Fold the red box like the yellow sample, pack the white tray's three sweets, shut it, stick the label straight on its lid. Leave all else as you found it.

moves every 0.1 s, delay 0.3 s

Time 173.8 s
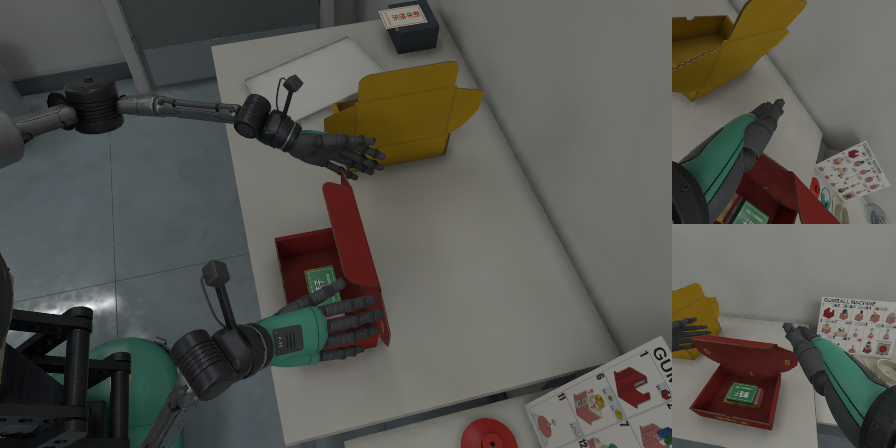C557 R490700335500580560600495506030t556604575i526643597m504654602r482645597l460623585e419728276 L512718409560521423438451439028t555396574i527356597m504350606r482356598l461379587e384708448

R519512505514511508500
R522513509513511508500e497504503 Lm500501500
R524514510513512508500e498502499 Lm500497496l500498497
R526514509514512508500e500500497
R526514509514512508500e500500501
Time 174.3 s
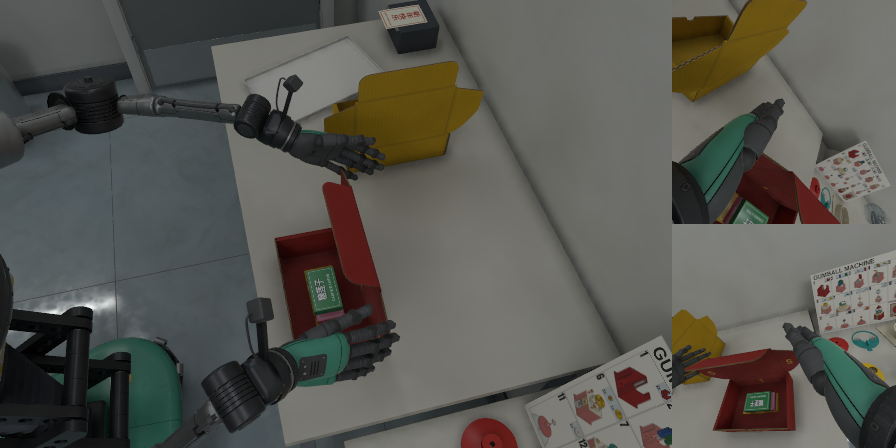C557 R498703335498561579599513492030t556604575i526643597m504654602r482645597l460623585e417731280 L512718409560521423438451439028t555396574i527357597m504350606r482356598l460379588e384708448

R527514508514512508500e501498500
R527513508514512507500e502497502
R527513507513512507500e504496501
R528514507513512508500e505495504
R525512511512511507500e506494504
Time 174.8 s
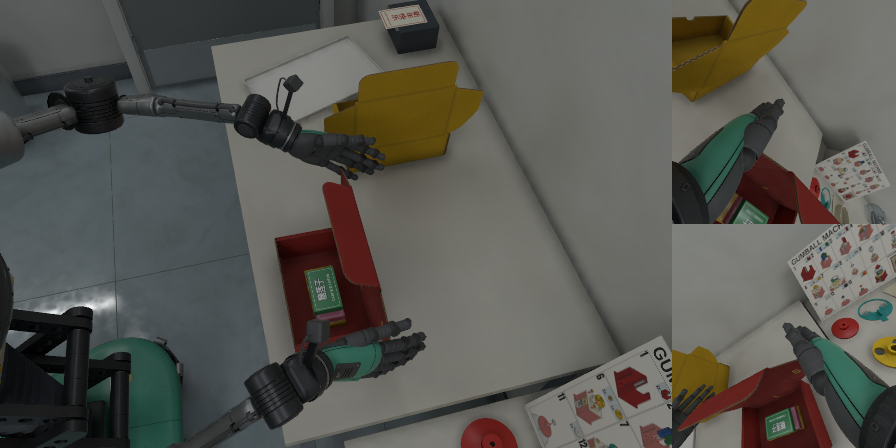C557 R513710340508540591592532478030t556604575i526643597m504654602r482645597l460623585e417730279 L512717409560521423438451439028t555396574i527357597m504350607r482356598l461379588e384708448

R516509521510509505500e504495507
R507505523506506503500e503496507
R501501514e502498504
hold
R500500499
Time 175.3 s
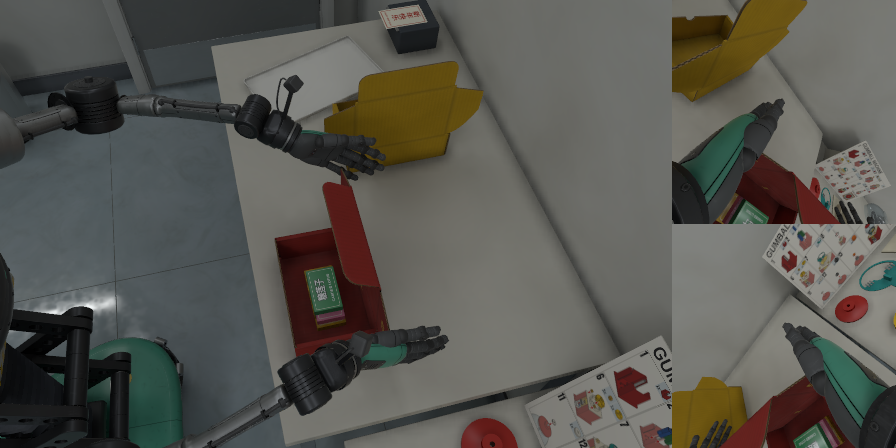C557 R525716348521522595583548471030t556604575i526643597m504654602r482645597l460623585e420728281 L512718409560521423438451439028t555396574i527357597m504350606r482356598l461379588e384708448

hold
R499499501 L500500498
R498499504e500499498 L501500495
R497500506e501499496 L502500491
R496500506e501498495 L502499489
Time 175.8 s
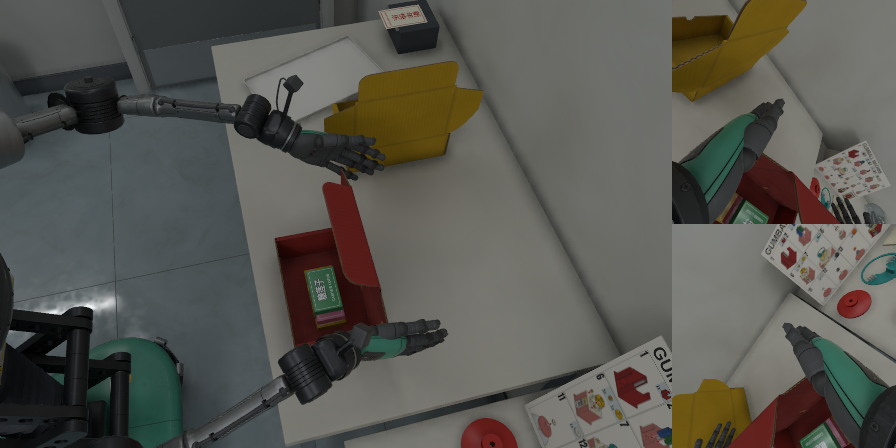C557 R525716350522521595582549470030t556604575i526643597m504654602r482645597l460623585e420727282 L512718408560521423438451439028t555396574i527357597m504350606r482356598l461379588e384708448

R494500505e499501495 L499499490
R491499503501500500500e496504495 L494499493
R487501501 L489501493
R484500502 L487500491
R483500504 L486500488l499499498
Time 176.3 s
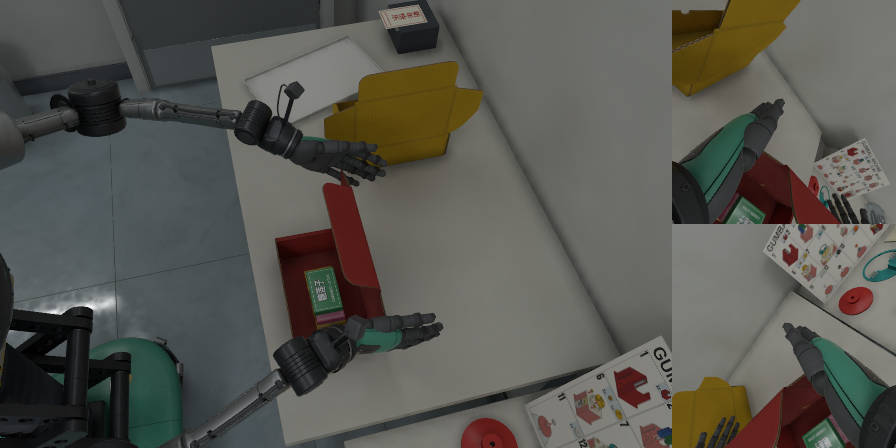C557 R523716352522521595582549470030t556604575i526643597m504654602r482645597l460623585e420727281 L512718404560521423439451438028t555396574i527357597m504350606r482356598l461378587e386708447

R482500507 L487500486l499499498
R482500510 L489500484l499499498
R483501511 L490500483
R485501512l499497503 L492501483
R488501513l499497504 L494502484l499499497e499501500
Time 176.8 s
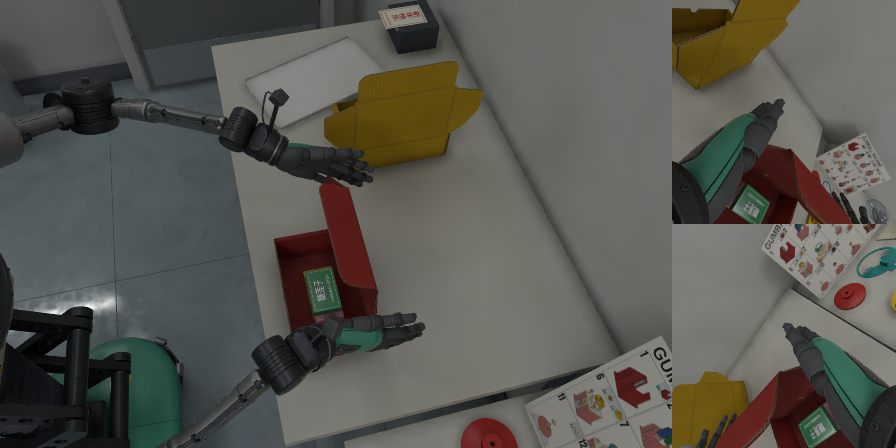C557 R515716353523522595582548469030t556604575i526643597m504654602r482645597l460625583e417731278 L505718400560522423439451438028t555396574i527357597m504350606r482356598l461377585e381710449

R489501513 L495502485l499499497
R490502512l500498503 L496501486l499498496
R491501512 L497501485l498498495
R492501513l500499501 L499500485l498497494
R494500514l500499501 L500500486l499498494
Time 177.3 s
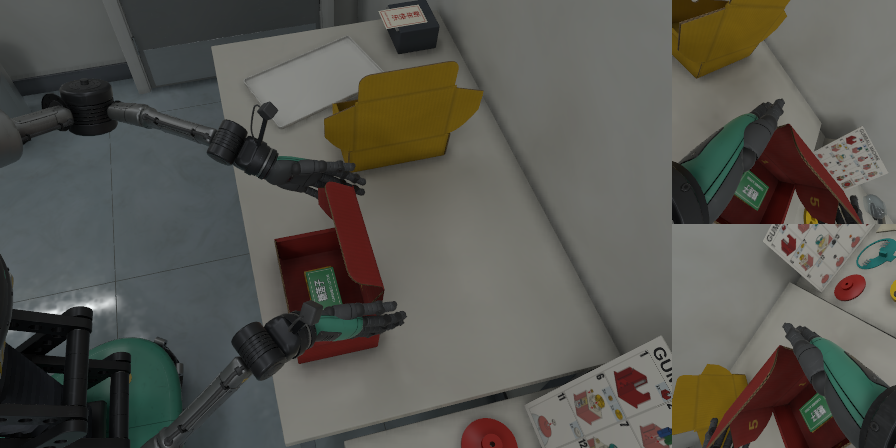C557 R508716358523522595582549469030t556604575i526643597m504654602r482645597l460622586e414734279 L501718393560522423439451438028t555396574i527357597m504350606r482356598l460377586e381711449

R496500514l500499501e502498502 L501500488l499497493
R497500511l500499501e504497499 L502500490l499497493
Lm500497496l499499497
R499500504r500499502l500498502 Lm500498497l500502503
Rr500497505 Lr500501502l501503506
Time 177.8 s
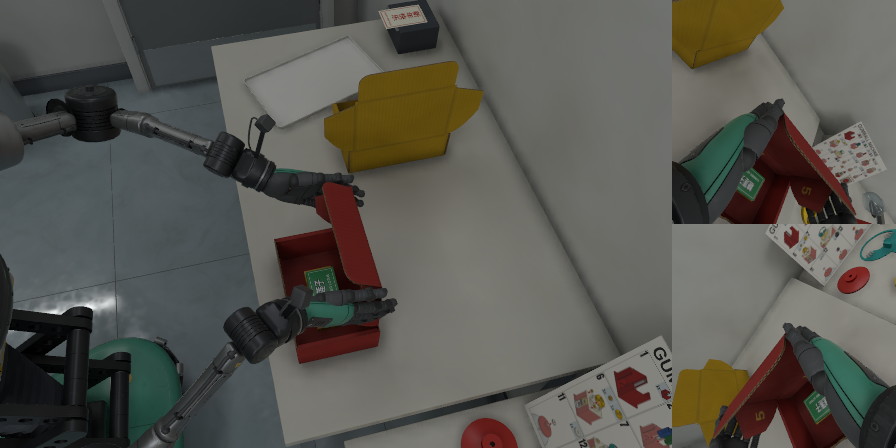C557 R505717364523522595582549469030t556604575i526643597m504654602r482647594l460623585e414735281 L501718386561522423439451438029t555396574i527357597m504348604r482354596l459373577e383713447

Rr500497504l500497503 Lm499499497l502503507
Lm499499497r500502503l502503506
Rr499496505 Lm499499497
Rr499496505 Lm499499496r500503503l501504505
Rr499496505l499498502 Ll501504506
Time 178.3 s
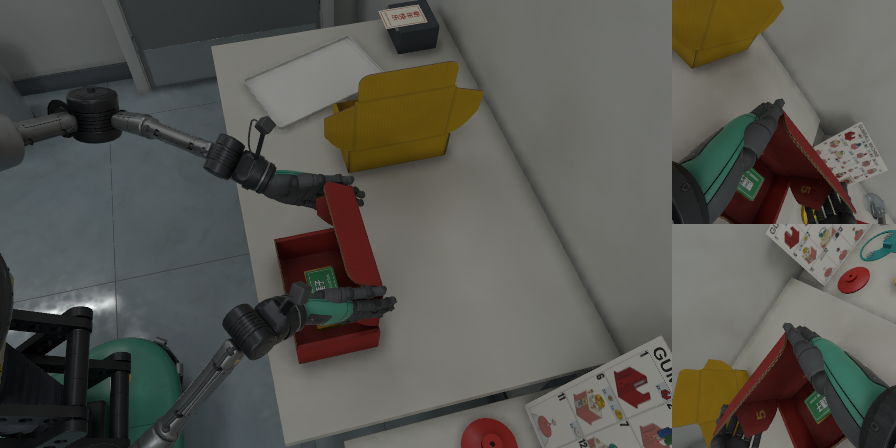C557 R505717364523522595582548469030t556604575i526643597m504654601r483647595l460623585e414735281 L501718386561522424439451437029t555396574i527357597m505347603r483354596l459373580e383713446

Lm499500498r499503503l501505506
Rr499496504 Lm500500501l501505506
Lm500502504r499504504l501505505
Rr499495504l500498502 Lm500501502r499504505
Rr499496503l500498502
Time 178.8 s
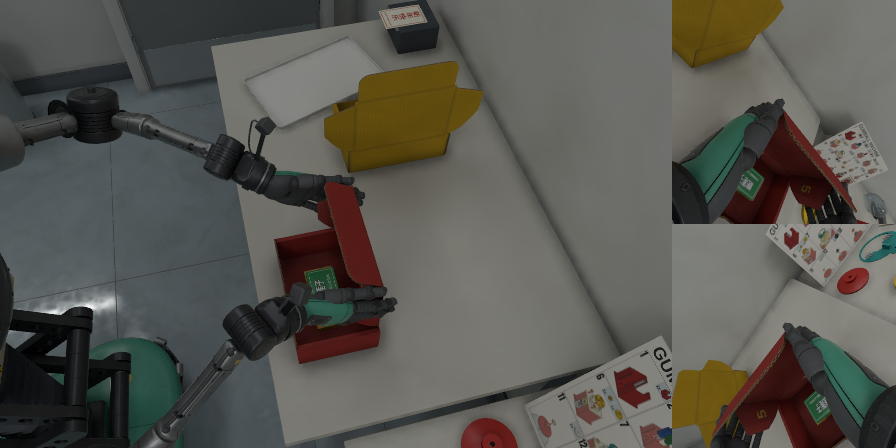C557 R506717364523522595582548468030t556604575i526643597m504654601r482647596l460622586e414735281 L501719386561522424439451437030t555396574i527357597m504346600r483353595l460377585e383713446

Rr499495504 Lr498505506l502502503
R494502503502499498500r499497502l500500501 L496501496500501496500
R484507500504498491500r499496502 L487506493501501489500
R476512498506498484500r499499500 L479511490502501483500l501502502
R473516496506498481500r498499499 L475514489503501481500r498506506
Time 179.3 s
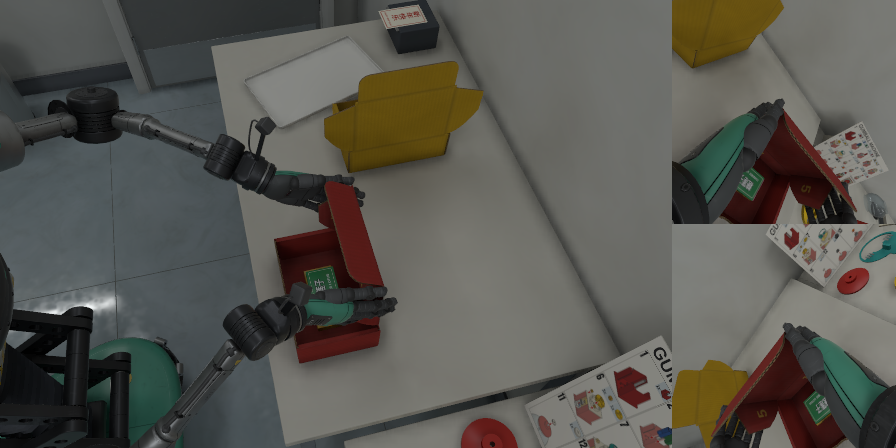C557 R506717364524522595582548468030t556604575i526643597m504654601r482645597l460621586e414735281 L501719386561522424439452437029t555396574i527357597m504347602r483353595l460378586e383713446

R474518497506498481500r498498500l499500500 L476517489503501480500
R477521497506498482500r498495504 L478519489502502480500r498506506l500501501
R478524497507498482500r498496504 L478522489502502480500r497506506e462549468
R478528497507499482500m499499501r498496505l499498501 L478526490502502480500r497507507l500501501e458555451
R481527498506499485500 L481527492501501484500t502501500r496507508e462548446
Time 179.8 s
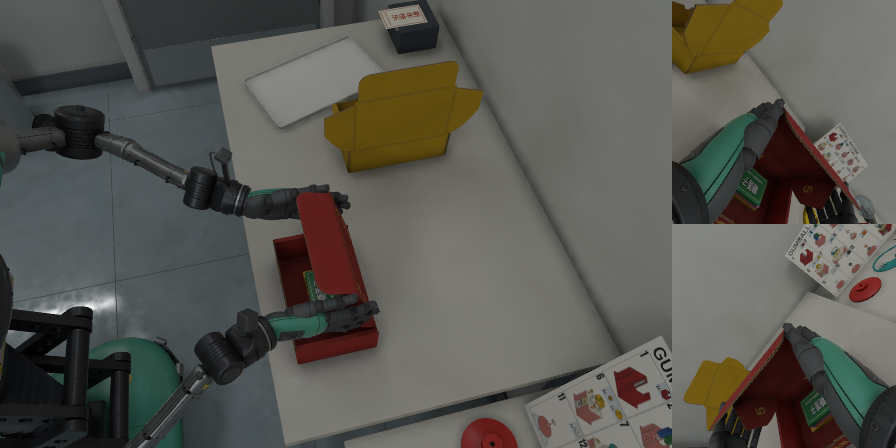C557 R494723362527509596593523472030t556604575i527644596m505654601r482647593l460624585e399745274 L491724383566509426428478434029t556396574i527357597m504347602r484354596l461378586e371725446

R489517501504498492500m499499502r498496506l499499500 L489519494500501492500l499501501e478527464
R496507502502498498500l500499501 Lt502501501e493509485
Rm498498503r499495506l500499501 L501503497t503501501r496508509
Rm498499501r499495506 Lt502501501r496509509
R498502503499497501500i500499501m498497503r498495506l500499501 L499503497500504501500t497499501r496509509l499501500
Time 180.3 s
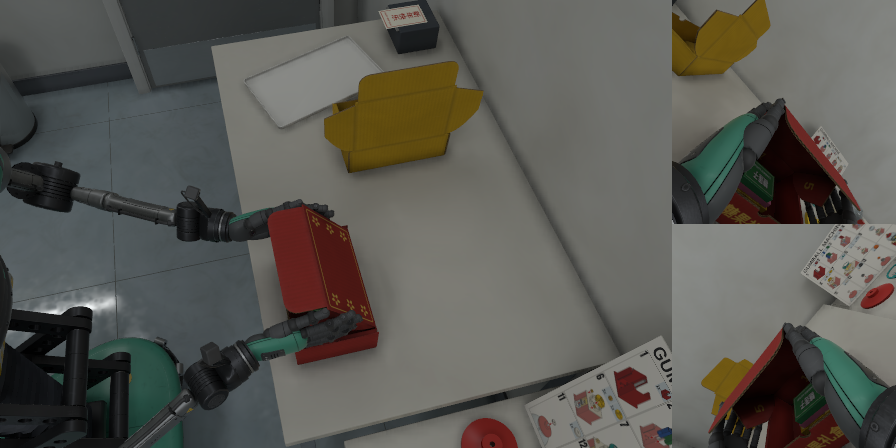C557 R486732360527495596596500473031t556604575i527644596m505655600r482647594l460623585e384751271 L482734381567496426426501433030t557397574i527357597m504347602r483353595l461378586e353747427

R497504500494491501500r498495507 L497504498504509503500t495498500l499500500
R496505497490486500500r498495506l500500501 L494505499508513505500t494498500r496509509
R496505495488484500500m498496504r499494507l500501500 L493507500511515506500t496499501r496510510
R496505495487484500500m498496504 L492508501511515507500t496499501m501500500r496510511
R496505495487484500500m498496504 L492507501511515507500t498500502r496511511l500500499
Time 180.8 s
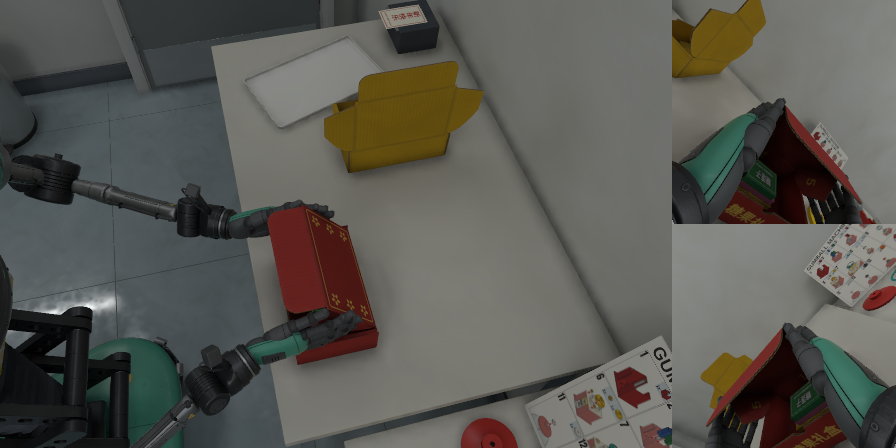C557 R486733358521501598598497479031t556604575i527643597m505656600r482646596l460622586e386749266 L481734382563501422422503438029t557396574i527357597m504347602r483353595l460378585e353744430

R496505495487484501500m498497503l500500499 L492507501511515507500
R496505496488485501500m498495504l500501499 L493507501510514507500t499501503m499501502l500499499
R497505496489486501500i500499502m498496502l500500499 L494507501509514507500m499502503
R497505497490486501500m498496503 L495507501508514507500t497501504i499503503r500508508
R498504497489486502500m498498501e533426504 L496507501509514507500i498503504
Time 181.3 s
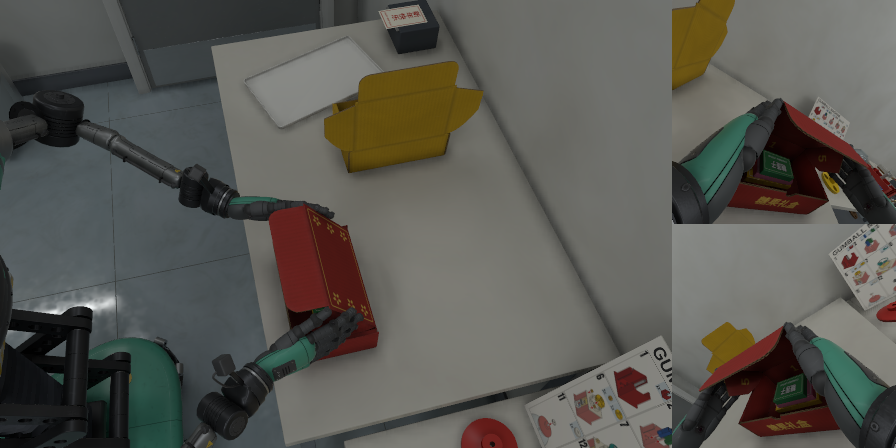C557 R484735354500523597600493502030t556605573i527644596m505655600r482644598l460623585e405725243 L477737385544523413410508456029t554394573i528355595m505345600r480356598l460378585e359722453

R499504497488486502500t499498503m498499500r499497502e528430511 L496507501509514507500t497501504i498503504m498503504r501506506
R499505496487485501500i499497504m498499499r500498502 L496508501510515508500r501505505
R501505496486484500500t499498504m498499500r500499500 L497508502511517508500i498504505m498504504r502504504
R503505495486482499500t500498504i498495505m499497504r501503497 L498509504512519507500t497501504m497505506r502503503
R505505495487480498500t501498503i498494507r501504496 L500510504511520506500t497502505i497505506m497505505r503500500e525472491
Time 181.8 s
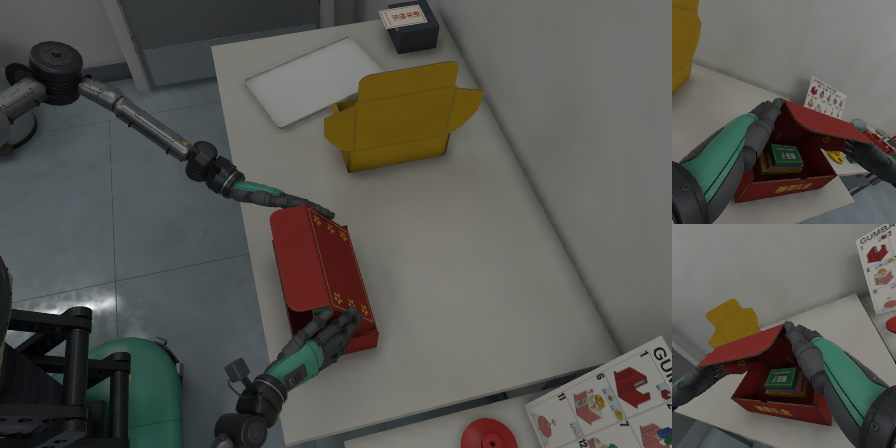C557 R484737349482539590597494522031t556605572i528646594m504654599r481641601l460623585e418694239 L475738388526540412404507474030t554395573i528354594m506344599r480359602l460377585e366700461

R506506496487480498500t499499503m499496505e515475530 L501510504511521505500
R506506497488480498500m499496505e513485528 L502511504511522506500t497502504i498506507r502496496
R505507498488479499500i498495506e513491529 L502511504512522506500t499502503i498506507m497504504r500495495
R505506499488480499500e513494529 L503510503511521506500i498507507r499495495
R502506502490485500500t501498502m500498502e510497522 L502510499508515507500i498507508m498504504
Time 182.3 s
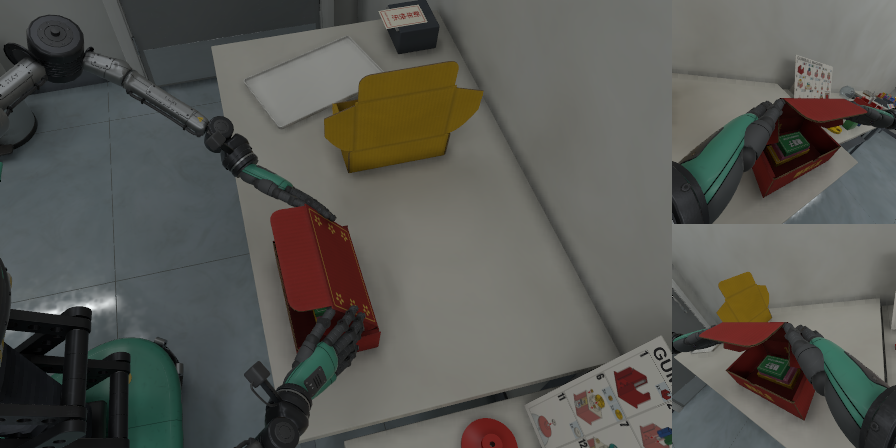C557 R486738343465557574588494547031t556604575i527645595m504654600r482645598l460623585e425674248 L474739395504557418400508501031t556396575i526355594m505346601r483361603l460377585e373684460

Ri500494506m501498503 L501509494m498505505
Rt500499501i500494507 Lt500501502i499506507m498504504
L500509491503506506500
Rt499500500i500494507m501495506 Lt498500501i499507507m498503504
Rt499501500 Lt497499501
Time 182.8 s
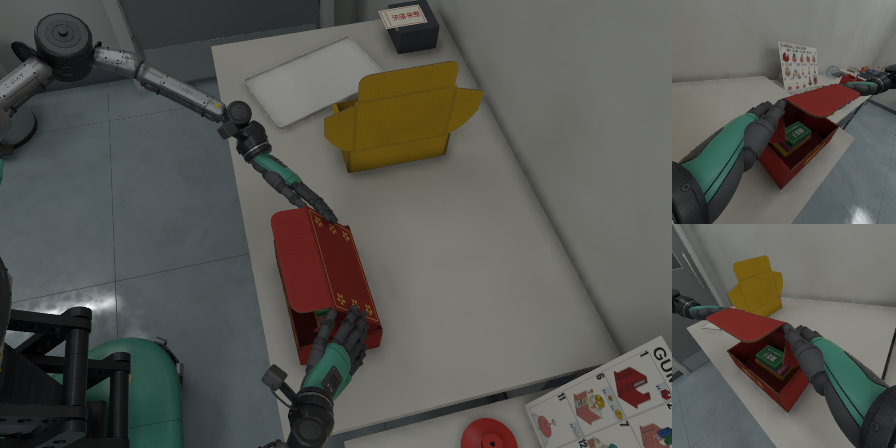C557 R488739339456565562579495561032t556603576i526644596m503654600r482645598l460623585e428673254 L474740399490565425402506518032t557398576i526356596m504347601r482355598l460377585e379681457

R497506508496494503500t501500499m501495506 Li498507507m498504505
R497506506499493503500t499501499i500493507 L500508493500506505500t497499500i498507508
R499506504502492504500m501495506 L500507496498507503500t496499500
R500506501504492504500i501494507e505516508 L501507499496507502500t495498500m499504505
R501505499505493503500t499502498i501493507e504518506 L501506501495507501500t495497499
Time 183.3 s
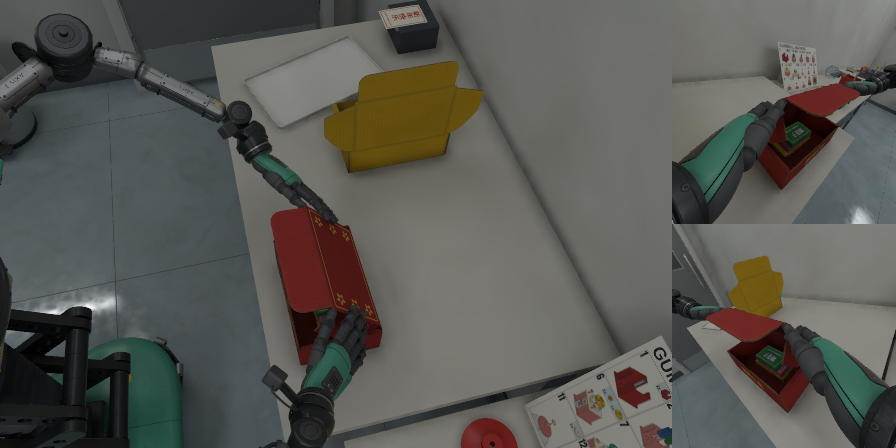C557 R488739339456565562578494562032t556603576i526644596m504654601r482645598l460623585e428674254 L474740399490565424402507519031t558398576i527357596m504346602r482355598l460377585e379681457

R501504497505494503500i500494506e503517506 L500505503495506501500i499506506m501503503
R501503496506495502500t496503498i500497504 L500503504495504500500t493496498m501503503
R499507496505497497500t497501499i499497503m499497503 L498506503498502496500t494496498i499503503m501503502
R497511497503498493500t501500500i499498502 L496511501501501492500t499499499i499502502m501498497
R496514498502499490500t501499501 L495513500503501491500t504501500
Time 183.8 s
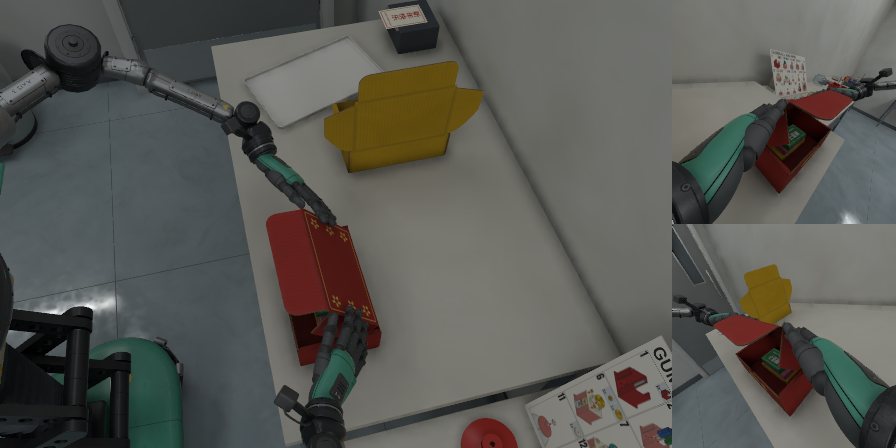C557 R489740337449555566573488567026t556604574i527639602m505650606r482645598l460623585e429683255 L474741400486557419404513526025t555396575i526362602m503350606r482355598l460377585e381687456

R496515499502500490500i498500500m499501498 L496514500503500490500t502501500i500499499m500496496
R496515499502500490500m499502498 L497514499503500490500i500498498
R497514499502500490500i498501499m498502498 L497513499503500491500i500497497
R499510499i498502498m498501499 L498508500502500494500
Ri498502498m499501498 Li499499499
